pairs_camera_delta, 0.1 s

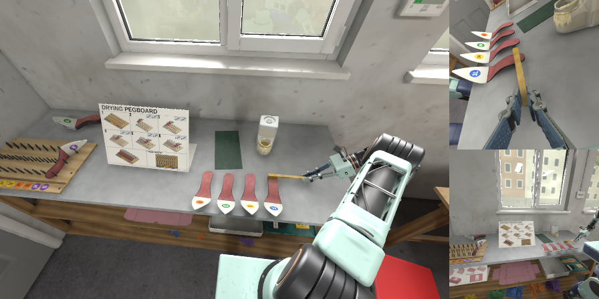R 376 130 846, -81 41 43, 12 -58 80, 13. Base. Head 6 49. Camera 757, 0 -66 -75

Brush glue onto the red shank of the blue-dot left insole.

position x=+2 y=-8 z=+12 rotation rx=+1.6 ry=+0.7 rz=+0.0 grip=-4 | base forward=+0 left=+0 turn_left=+0.0 | head pan=-0.2 tilt=-0.1
